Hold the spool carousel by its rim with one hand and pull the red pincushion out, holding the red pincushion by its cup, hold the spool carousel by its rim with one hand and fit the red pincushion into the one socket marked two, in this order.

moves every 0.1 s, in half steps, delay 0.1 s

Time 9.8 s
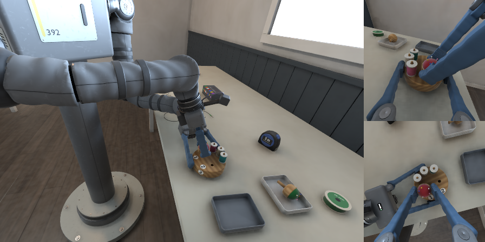C532 R525588355536593504512500401037e425525318 L529597349535531412407500463108e436584451

R500464500
R500478500
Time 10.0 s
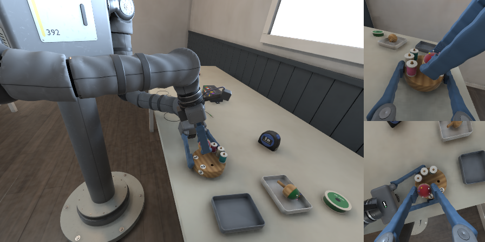C532 R525585355536593504512500401037e426523317 L529597349535531412407500463108e436584451

hold
hold
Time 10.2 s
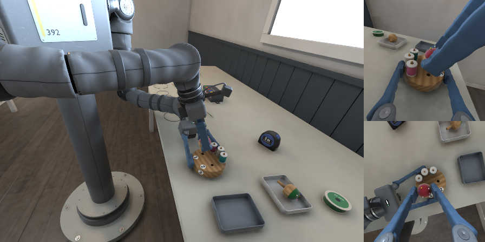C532 R525583355536593504512500401037e426521317 L529597349535531412407500463108e436584451

R502500499
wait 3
R508500486
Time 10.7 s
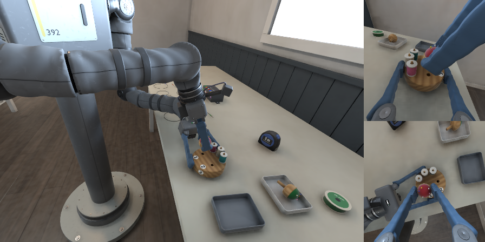C532 R525582355536593504512500401037e426521317 L529597349535531412407500463108e436584451

R515500470
R524502455
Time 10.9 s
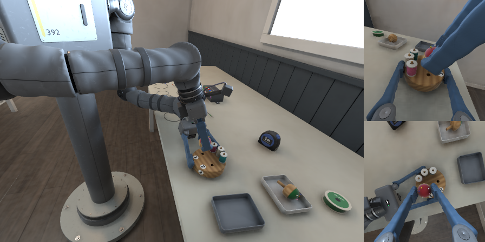C532 R525582355536593504512500401037e426521317 L529597349535531412407500463108e436584451

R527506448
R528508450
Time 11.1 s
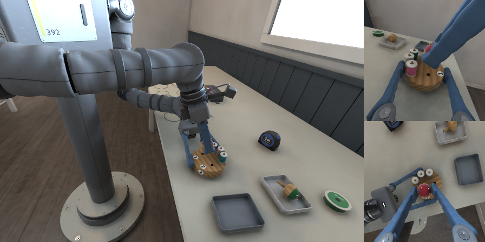C532 R527582351535593504512500401037e426520317 L529597349535531412407500463108e436584451

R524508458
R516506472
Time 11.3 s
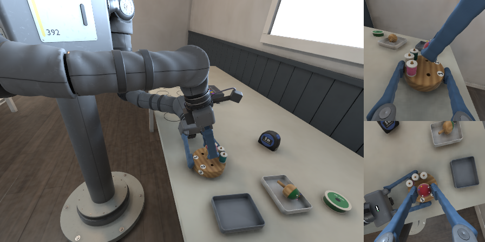C532 R529583347535593504512500401037e427520317 L529597349535531412407500463108e436584451

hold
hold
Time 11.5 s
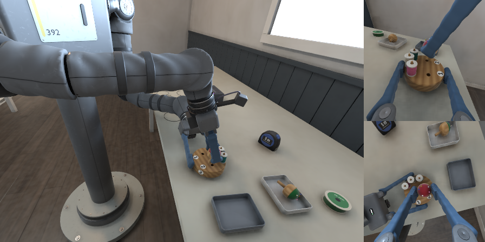C532 R531584344535593504512500401037e427520318 L529597349535531412407500463108e436584451

hold
hold
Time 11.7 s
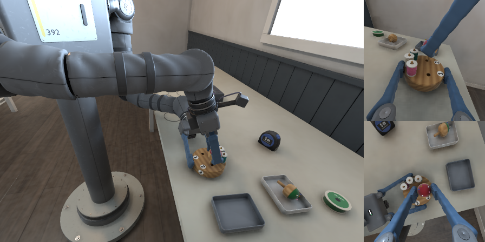C532 R531584343536593504512500401037e427520318 L529597349535531412407500463108e436584451

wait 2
R500502500501500490500
R502502499503500482500
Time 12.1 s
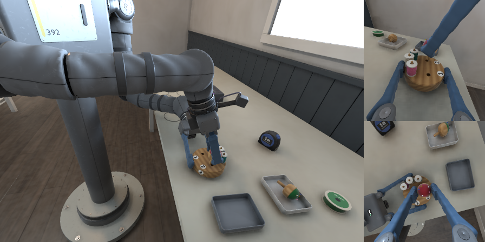C532 R531584343536593504512500401037e427520318 L529597349535531412407500463108e436584451

R500502500505500474500
R502500499504500472500
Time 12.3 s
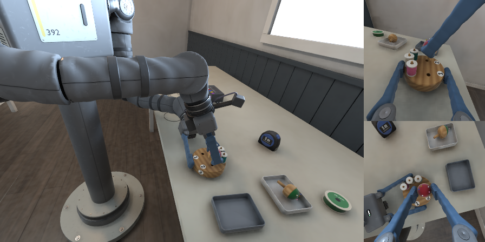C532 R531584343541591505512500401037e425522316 L529597349535531412407500463108e436584451

R500504500504500479500
R503506501
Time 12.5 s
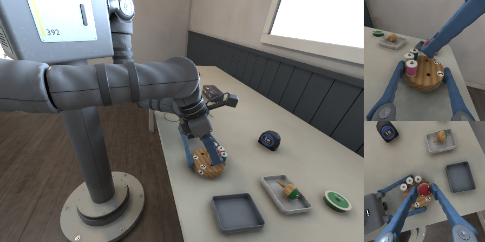C532 R531584343549587506512500401037e421525313 L529597349535531412407500463108e436584451

R503512501
R501516502
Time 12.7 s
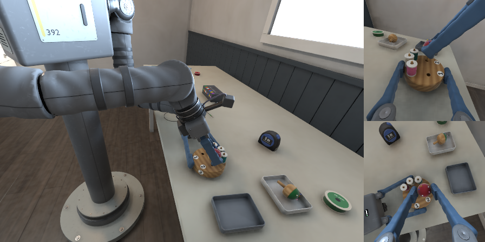C532 R531584343551586506512500401037e419528312 L529597349535531412407500463108e436584451

R500514500
hold
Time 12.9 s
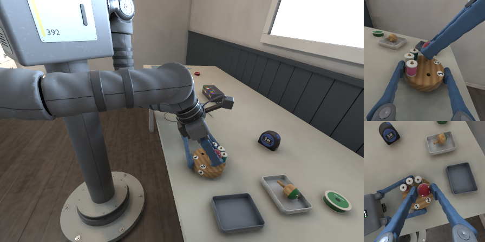C532 R531585343552585506512500401037e419528312 L529597349535531412407500463108e436584451

hold
hold
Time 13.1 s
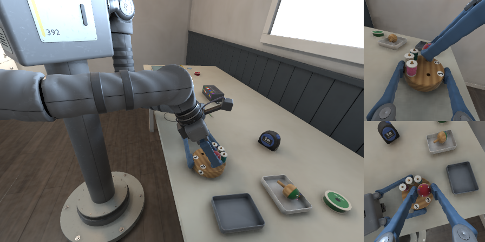C532 R531586343551586506512500401037e418529312 L529597349535531412407500463108e436584451

R500510500
R500520500
R500528500
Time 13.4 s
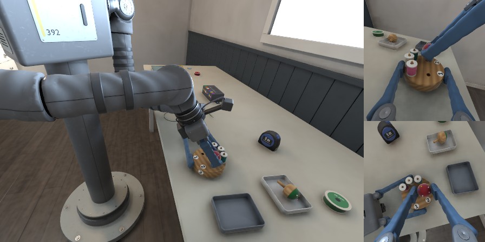C532 R531587343552585506512500401037e418529312 L529597349535531412407500463108e436584451

R500530500
R500528500
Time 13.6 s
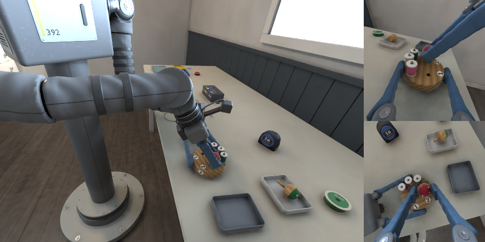C532 R531588343551586506512500401037e418530313 L529597349535531412407500463108e436584451

R500530500
R500528500
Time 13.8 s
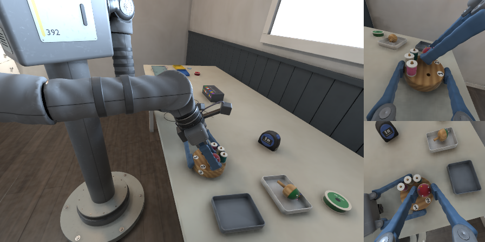C532 R531589343552585506512500401037e418531313 L529597349535531412407500463108e436584451

R500518500
R500512500
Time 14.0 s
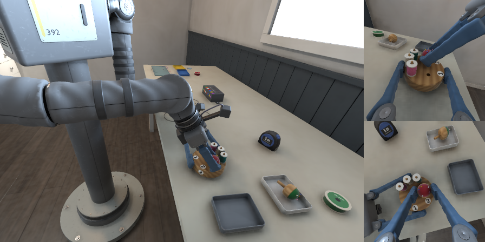C532 R531591343552585506512500401037e418531313 L529597349535530412407500463108e436584451

R500506500
R500504500
R500500500
